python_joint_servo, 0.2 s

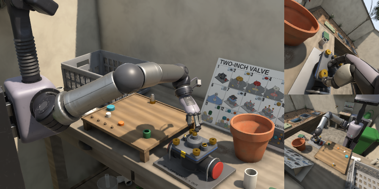R joints 130 39 37 85 95 95 -49, 516 -320 141, 0 0 -100, -21 -98 0, 34, tips 13 17 104, 20 61 105, 6 67 107, -8 34 55. Torso joints 773. Base. Camera -179 -1133 768, 46 78 -42, 85 -53 -4
arm.servo_j([2.277, 0.686, 0.646, 1.488, 1.665, 1.665, -0.856])
arm.gripper.move(0.034)
arm.move_thumb(0.013, 0.017, 0.104)
arm.move_index(0.020, 0.061, 0.105)
arm.move_middle(0.006, 0.067, 0.107)
arm.move_ring(-0.008, 0.034, 0.055)
torso.move(0.773)
base.move(0.000, 0.000, 0.000)

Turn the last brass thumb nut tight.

arm.servo_j([2.400, 0.763, 0.625, 1.545, 1.628, 1.700, -0.965])
arm.gripper.move(0.033)
arm.move_thumb(0.012, 0.017, 0.104)
arm.move_index(0.020, 0.062, 0.105)
arm.move_middle(0.006, 0.062, 0.106)
arm.move_ring(-0.008, 0.034, 0.056)
